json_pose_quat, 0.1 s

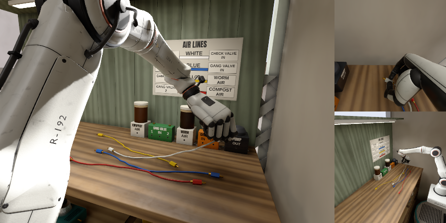R 648 -190 105, 26 -15 -95, -49 -87 0, 0, tips 24 51 154, 26 78 157, 10 64 89, -15 61 79, -31 59 72. Base. Camera 1 -210 329, 93 32 -19, 34 -94 4
{"arm": {"position": [0.648, -0.190, 0.105], "rotation": [0.040, 0.956, -0.250, 0.148], "gripper": 0.000, "thumb": [0.024, 0.051, 0.154], "index": [0.026, 0.078, 0.157], "middle": [0.010, 0.064, 0.089], "ring": [-0.015, 0.061, 0.079], "little": [-0.031, 0.059, 0.072]}, "base": [0.000, 0.000, 0.000]}

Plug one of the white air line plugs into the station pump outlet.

{"arm": {"position": [0.659, -0.218, 0.097], "rotation": [0.029, 0.973, -0.173, 0.150], "thumb": [0.028, 0.074, 0.142], "index": [0.031, 0.057, 0.143], "middle": [0.010, 0.064, 0.088], "ring": [-0.014, 0.060, 0.079]}}
